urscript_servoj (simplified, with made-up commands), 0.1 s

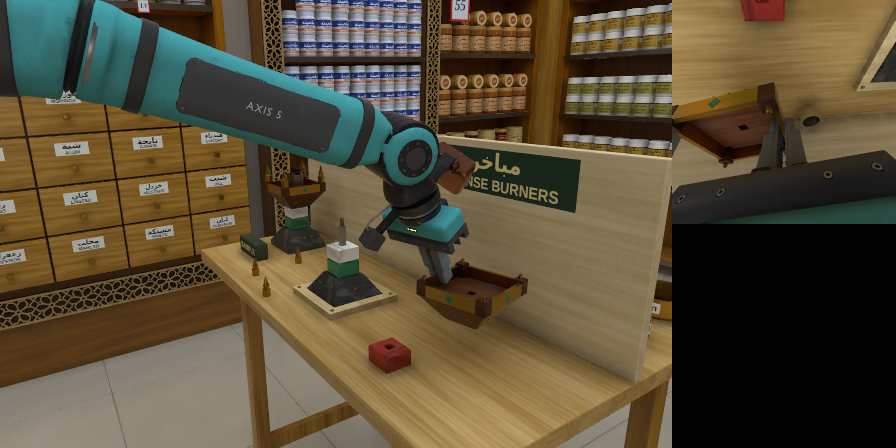R joints 19 1 108 10 45 -22, 721 -205 114, 45 -3 -89, 6 100 -1, 6. Camera 110 -587 395, 68 68 -27, 70 -72 -3
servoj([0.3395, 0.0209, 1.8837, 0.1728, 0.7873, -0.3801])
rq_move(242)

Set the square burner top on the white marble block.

servoj([0.2370, -0.0127, 1.8583, 0.0643, 0.8244, -0.1746])
rq_move(254)
